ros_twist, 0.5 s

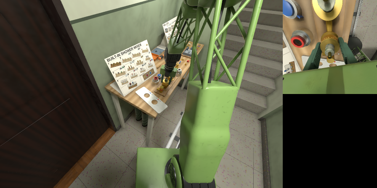R 650 22 57, 0 0 -100, -36 -93 0, 50. Camera 18 197 641, 66 2 -76, 3 -100 0

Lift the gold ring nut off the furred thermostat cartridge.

twist: {linear: {x: 0.021, y: -0.001, z: 0.137}, angular: {x: 0.00, y: 0.01, z: 0.12}}
gripper: {position: 0.040}
